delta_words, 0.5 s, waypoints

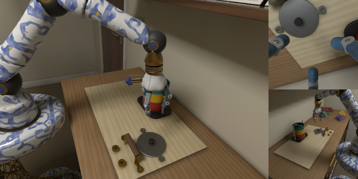R 97 398 507, 11 99 1, 48 -6 88, 68, tips 0 -48 147, 34 19 147, -33 19 147. Base. Camera 589, 3 54 84, 100 -5 0

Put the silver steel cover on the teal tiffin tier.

R right 5 down 91 near 42 cw 9 close 26t500513500i490493499m511494499 B500500500
